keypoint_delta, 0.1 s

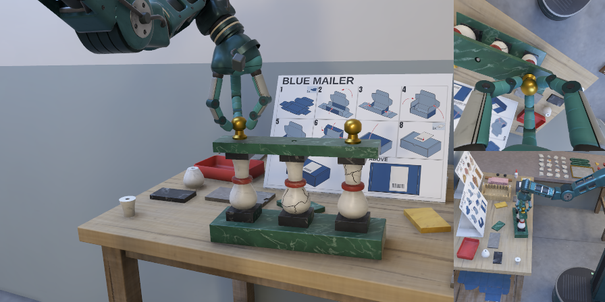R 10 196 955, -1 100 1, -88 -1 47, 28, tips 0 -23 151, 20 12 151, -18 11 151. Base. Camera 428, -2 25 97, 100 6 0

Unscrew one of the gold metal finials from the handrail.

R500499499491500481509500518t500497501i501501500m497502501 B500500500
